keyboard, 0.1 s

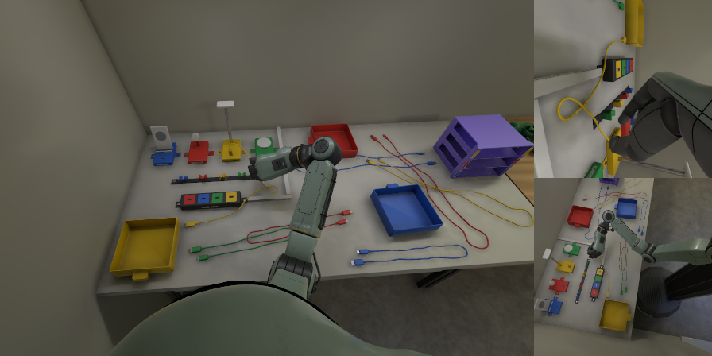R -24 654 563, -37 66 65, -88 -4 -47, 12, tips 19 34 149, 21 78 150, 8 53 90, -13 49 80. Base. Head -17 51. Camera 721, 0 78 62, 100 0 0

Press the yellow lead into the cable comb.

-
